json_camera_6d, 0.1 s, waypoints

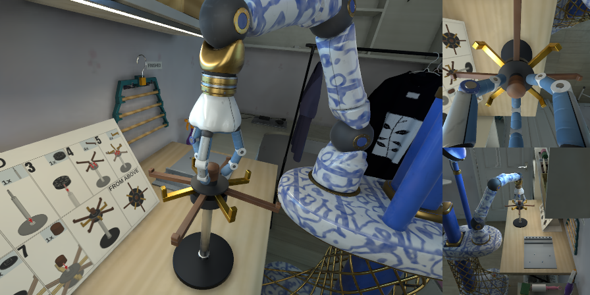R -20 43 401, -10 90 42, 67 37 -64, 41, tips 0 -28 147, 24 14 146, -25 14 147. Base. Camera 1316, 9 -91 -41
{"arm": {"position": [-0.020, 0.043, 0.401], "rotation": [0.732, -0.220, 0.645, 0.674, 0.371, -0.639], "gripper": 0.041, "thumb": [0.000, -0.028, 0.147], "index": [0.024, 0.014, 0.146], "middle": [-0.025, 0.014, 0.147]}, "base": [0.000, 0.000, 0.000]}

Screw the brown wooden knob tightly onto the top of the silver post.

{"arm": {"position": [-0.020, 0.043, 0.401], "rotation": [0.167, -0.402, 0.900, 0.981, 0.163, -0.109], "gripper": 0.029, "thumb": [0.000, -0.022, 0.147], "index": [0.020, 0.012, 0.146], "middle": [-0.020, 0.011, 0.147]}, "base": [0.000, 0.000, 0.000]}
